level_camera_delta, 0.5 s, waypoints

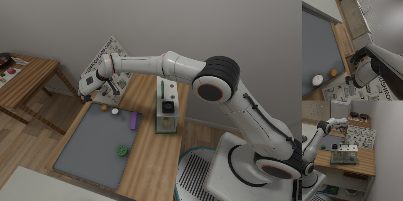R -341 621 469, -16 94 30, -94 -5 -33, 60, tips 21 26 177, 33 107 178, 9 107 178, -14 57 94, -30 56 85. Base. Camera 791, -3 82 57, 100 4 0

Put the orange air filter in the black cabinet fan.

R501591501500500500486t500505500i500497500m500496500r500500500l500499500
